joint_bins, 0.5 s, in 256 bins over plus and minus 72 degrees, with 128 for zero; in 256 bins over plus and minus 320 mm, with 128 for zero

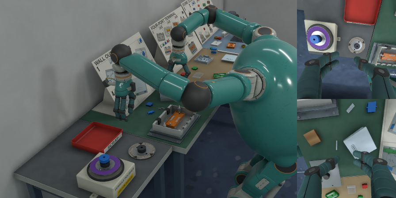R joints 114 52 -77 111 101 -87 90, 432 -61 103, 1 0 -100, 99 -12 1, 32, tips 0 -25 145, 12 24 147, -12 24 146. L joints 112 105 -74 95 -72 103 -73, 427 477 222, 0 0 -100, 0 -100 0, 36, tips 0 27 146, 12 -26 147, -12 -26 147. Torso joints 424. Base. Camera -175 1494 955, 39 -78 -50, -91 -42 -5

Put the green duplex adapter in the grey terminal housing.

118 165 130 138 129 128 103 64 128 128 128 128 128 128 128 128 128 128 128 128 128 128 128 128 73 128 128 128 128 128 128 128 128 128 128 128 128 128
